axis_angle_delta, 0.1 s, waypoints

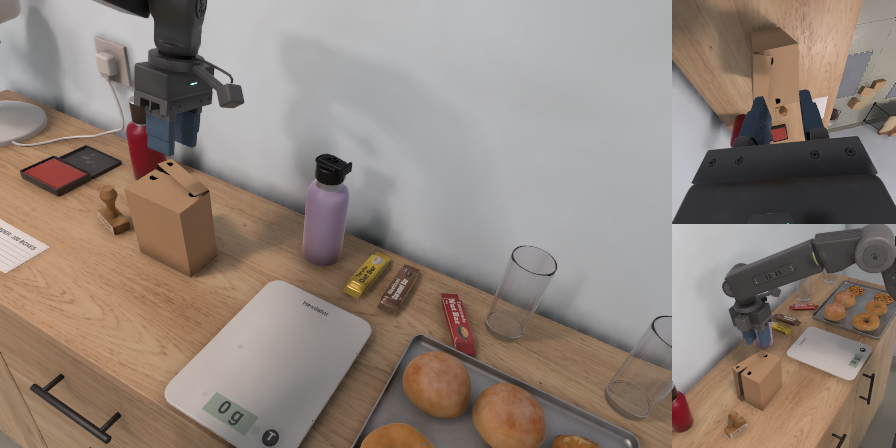R 472 158 990, -18 2 -98, -98 -8 18, 37. Camera 27 -315 1340, 72 33 -61, 49 -87 10

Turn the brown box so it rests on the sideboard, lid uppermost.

position: 1.6 0.8 -1.5; rotation: -0.08 0.09 -0.99 9.0
